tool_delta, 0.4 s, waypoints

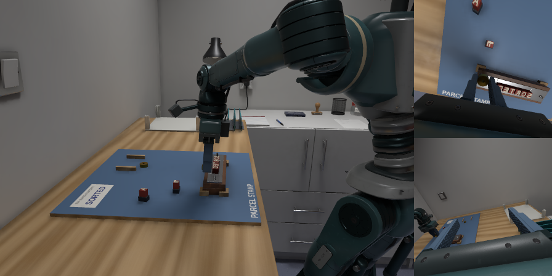R 295 45 1153, -100 7 -1, -1 4 100, 110. L 3 280 706, -6 100 -1, 3 1 100, 25. Base. Camera 363, 0 29 96, 100 -1 0

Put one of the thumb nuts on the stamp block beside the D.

R500500500 L479505509498493492496 B500500500
